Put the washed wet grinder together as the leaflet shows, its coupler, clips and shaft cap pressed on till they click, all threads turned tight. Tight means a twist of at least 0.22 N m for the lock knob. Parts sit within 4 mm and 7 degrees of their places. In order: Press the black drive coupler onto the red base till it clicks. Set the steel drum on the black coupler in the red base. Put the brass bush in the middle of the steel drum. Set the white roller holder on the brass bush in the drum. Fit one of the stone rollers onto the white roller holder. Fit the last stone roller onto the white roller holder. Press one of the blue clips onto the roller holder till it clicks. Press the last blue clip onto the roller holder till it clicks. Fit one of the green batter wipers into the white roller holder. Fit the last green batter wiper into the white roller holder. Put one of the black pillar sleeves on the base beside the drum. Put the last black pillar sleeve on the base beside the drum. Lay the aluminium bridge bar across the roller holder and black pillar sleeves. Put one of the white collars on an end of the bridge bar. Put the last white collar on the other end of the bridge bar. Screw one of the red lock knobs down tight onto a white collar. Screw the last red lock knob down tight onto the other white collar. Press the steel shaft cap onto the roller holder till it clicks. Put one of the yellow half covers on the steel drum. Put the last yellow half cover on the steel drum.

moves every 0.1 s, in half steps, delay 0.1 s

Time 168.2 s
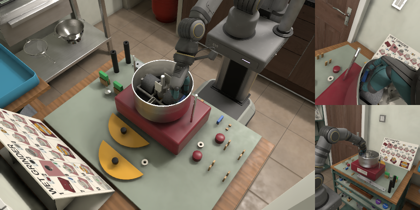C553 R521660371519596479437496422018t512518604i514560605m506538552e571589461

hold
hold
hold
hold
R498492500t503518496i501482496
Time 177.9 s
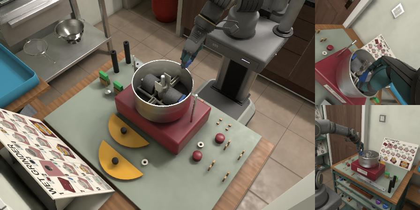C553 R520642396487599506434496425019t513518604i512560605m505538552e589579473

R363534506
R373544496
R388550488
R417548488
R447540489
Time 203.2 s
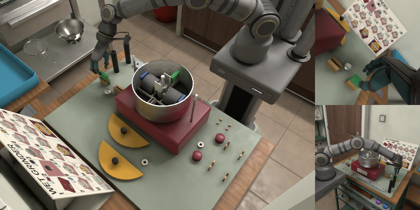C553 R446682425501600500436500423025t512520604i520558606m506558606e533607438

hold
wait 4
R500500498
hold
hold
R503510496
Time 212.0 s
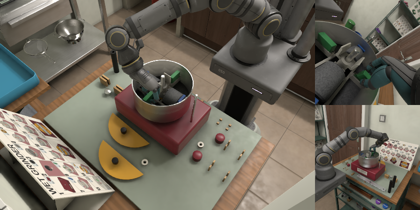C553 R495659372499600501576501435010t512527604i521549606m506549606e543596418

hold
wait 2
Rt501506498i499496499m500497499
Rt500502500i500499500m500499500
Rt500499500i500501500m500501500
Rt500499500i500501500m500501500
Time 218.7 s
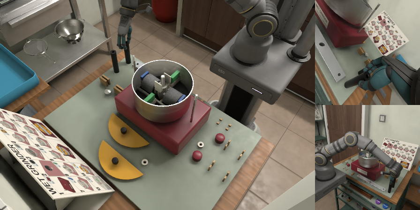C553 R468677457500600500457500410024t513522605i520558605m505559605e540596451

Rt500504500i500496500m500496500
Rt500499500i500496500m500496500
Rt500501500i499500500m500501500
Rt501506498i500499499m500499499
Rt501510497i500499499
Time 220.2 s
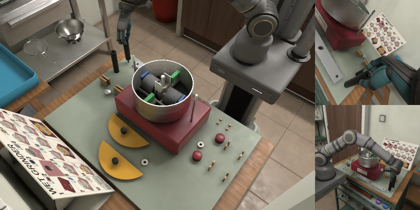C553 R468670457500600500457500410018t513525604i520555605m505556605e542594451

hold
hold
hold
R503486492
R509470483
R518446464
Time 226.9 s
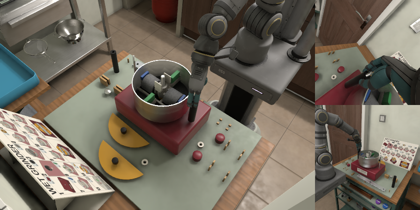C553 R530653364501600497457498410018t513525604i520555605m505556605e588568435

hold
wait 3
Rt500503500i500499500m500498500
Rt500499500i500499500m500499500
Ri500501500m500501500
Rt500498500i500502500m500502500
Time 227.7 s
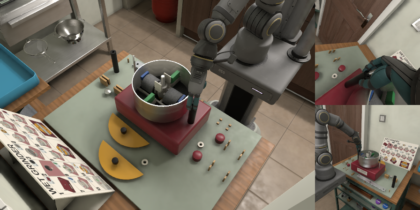C553 R530655364500600497457497410019t513524605i521556605m505556605e588568435

R498500500t500498500i500503500m500503500
Rt500497500i500503500m500503500
Rt500493500i500505500m500505500
Ri499504500m500503500
hold
hold
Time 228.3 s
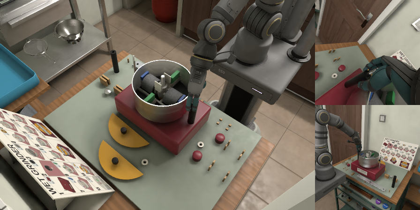C553 R530655364501600497457498410032t513517605i521562605m506562605e588568435

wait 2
R498496500
R498488500
R498472500
R500452500
R500436500
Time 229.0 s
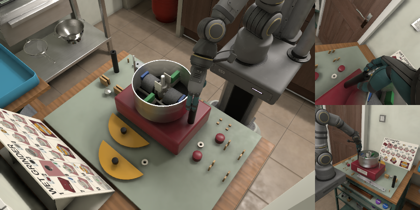C553 R529652364501600497457497410033t513516605i520562605m506562605e589568436

R500426500
R491432507
R479450519
R457472540t500499500i500501500m500501500
R437488561
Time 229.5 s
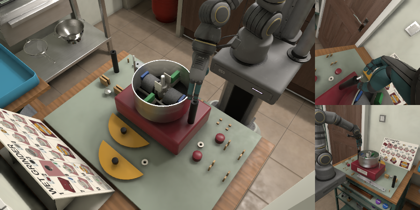C553 R528640365501600497457497410033t513516605i520562605m506562605e593568439

R418498578
R406502590
R401504597
R398500601502500500500
R398494603
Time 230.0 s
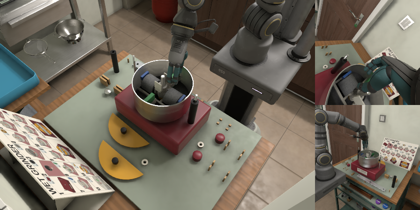C553 R514639380501600497457497410035t513516605i520563605m506563605e588568438

R398486603504500501500
R398484603
R400486601504500503500
R400496601
R402510602
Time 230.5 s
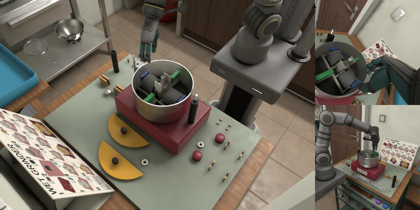C553 R493637401501600498457499410035t513516605i520563605m506563605e576570436

R405530600502500500500
R409550597502500500500
R414566593
R417576590
R421584586
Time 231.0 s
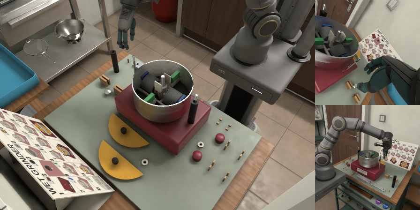C553 R474643421501600500458500409035t513516605i520563605m506563605e558578436

R424588583
R431590578
R438588569
R451578555
R463562539
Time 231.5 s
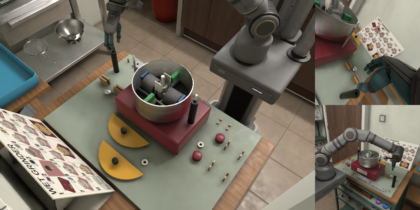C553 R460661438501600500458500409035t513516605i520563605m506563605e540594443

R478542523
hold
hold
hold
hold
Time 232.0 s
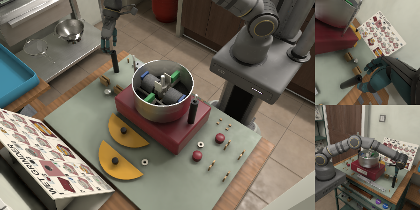C553 R455669443500600500458500409035t513516605i520563605m506563605e535602447

R500500500
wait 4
R507508497
R509516497
R509526497
R504534499
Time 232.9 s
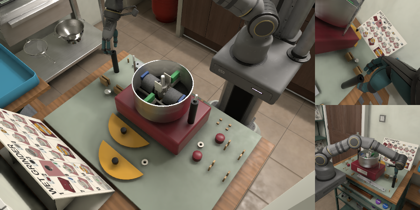C553 R456671443500600500457500410035t513516605i520563605m506563605e536602447

R502534498
R500530500
R500520498
hold
hold
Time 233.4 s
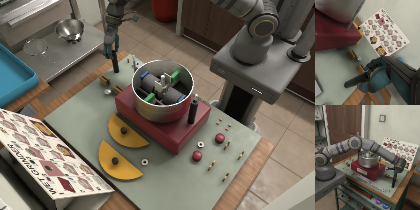C553 R456677443500600500457500410035t513516605i520563605m506563605e535604447

Rt500504500i500497500m500497500
Rt500506500i500495500m500495500
Ri500495500
Rt500505500i500495500m500495500
Rt500505500i500495500m500495500
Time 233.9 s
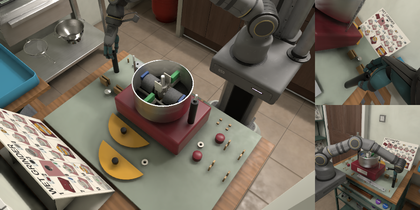C553 R456677443500600500457500410024t513521605i520558605m506558605e535604447

Rt500505500i500495500m500495500
Rt500505500i500495500m500495500
Rt500499500i500495500m500500499
Rt500504499i500499500m500498499
Rt500509498i499498499m500497499
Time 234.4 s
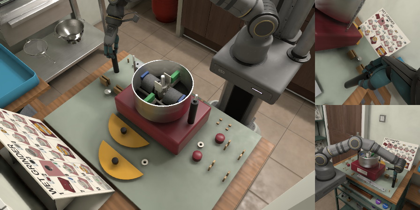C553 R456677443500600500457500410019t513522605i520553606m506555605e535604447

Rt501511497
Rt501509498i499497499m500496499
R500498500
R500494500t500507498i500496499m499495498
R500486500
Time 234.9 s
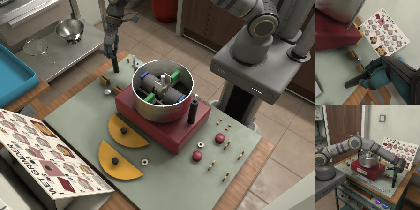C553 R456677443500600500457500410017t513525605i520554606m506555606e535604447

R500476500
R500466498
R500464498
R500466498t501508498
R500476500
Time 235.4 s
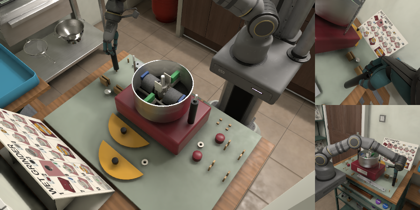C553 R456671443500600500457500410017t513524605i520554605m505555605e536601447

hold
hold
hold
R500498498
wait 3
R500498498
hold
hold
R503482496
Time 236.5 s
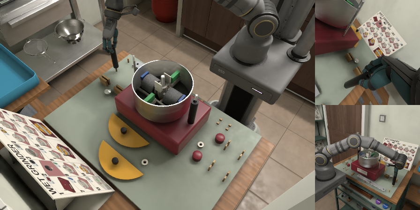C553 R456669443500600500457500410017t513524605i520554605m505555605e536601447

R506462491
R509432479
R516408466
R524388453
R529376444
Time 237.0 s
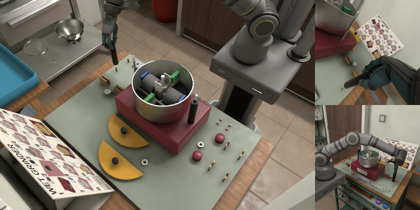C553 R458659439500600500457500410017t513524605i520554605m505555605e541594444

R533372436
R534372430
R537376425500500502500
R540380417498502502500
R551392411
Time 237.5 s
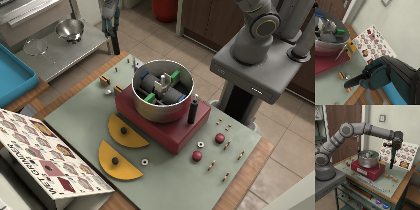C553 R463636428499600500457500410017t513524605i520554605m505555605e549585439

R562404407
R571424410
R576442419
R567468438
R549490457t499508498i499496499
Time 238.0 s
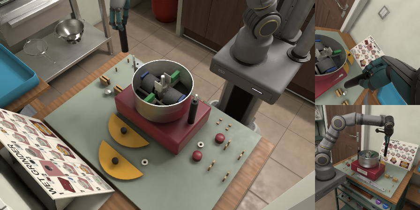C553 R477617409499600499456499410017t513524605i520554605m505555605e565574435

R528500476
R512504488
hold
R500500498
hold
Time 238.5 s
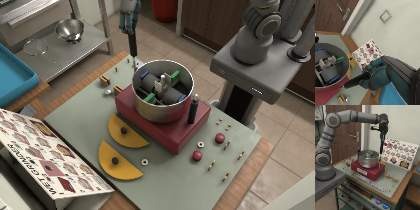C553 R482616404499600499456499410017t512524605i520553605m505555605e569573435

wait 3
R498500500
hold
hold
R498502502498500502500t501508498i499496499m501495499
R495506503
R495514503
R496520501
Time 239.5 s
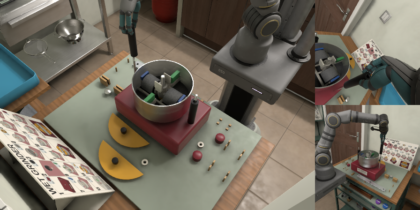C553 R482617404498600498457498410017t512524605i520553605m506555606e569573435

R498526500
R500526498
R500520500
hold
hold
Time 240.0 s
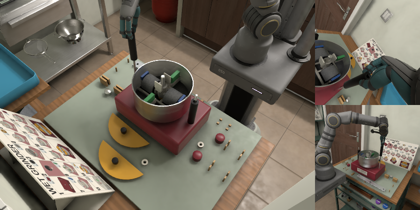C553 R481621405498600498457497410017t512524605i520553605m506555606e569573435

hold
hold
R500516498t502508498m499495498
R500536498
R500558500
R498572500
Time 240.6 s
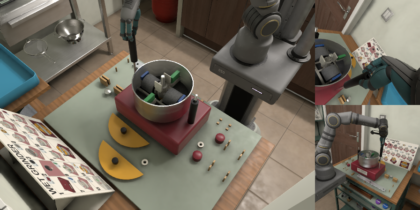C553 R481625405498600498457497410017t513524605i520553605m506554606e568573435

R498582500
R500586500
R500586500
R500584500
R500580500
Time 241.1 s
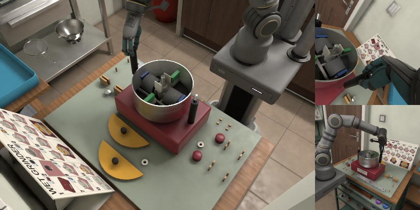C553 R481642405498600498457497410017t514524605i520553605m505554606e565574434

R500572500
R500556502
R500540502
hold
R500510500
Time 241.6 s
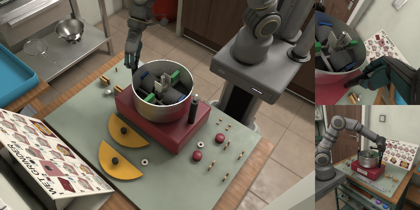C553 R481654405498600498457497410017t514524605i520553606m505554605e562576434

Rt499508498
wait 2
Rt500504499i500498499m500498499
R498502500t501500500i500500501m500499500
Rt500499500i500501500m500501500
Rt500498500i500502500m500502500
Rt500498500i500502499m500503500
Rt500497500i500503500m500503500
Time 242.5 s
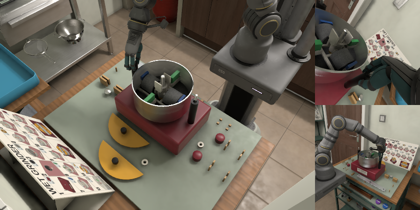C553 R481655405498600498457497410020t514522605i520555606m505556606e562576434

Rt500494500i500507500m500506500
Rt499495500
hold
hold
hold
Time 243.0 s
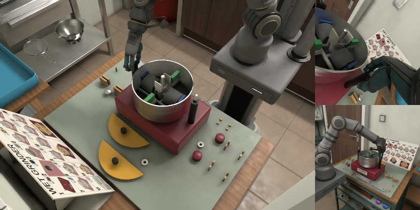C553 R481655405498600498457497410033t513516605i520562606m505562605e561576434

hold
R500494500
R500486500
R500470498
R500450498
R500434498
R500422500
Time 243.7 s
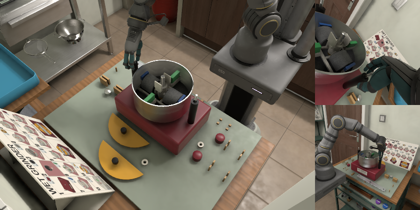C553 R481650405498600498457497410034t513516605i520562606m505562605e564575434

R509428510t500496500i500504500m500504500
R526444527500502500500t500490500i500510500m500510500
R547470550498506498500t500485500i500515500m500515500
R567496574499512496500t500482500i500517500m500517500
R579526588499520494500t500482499i500514500m500518500
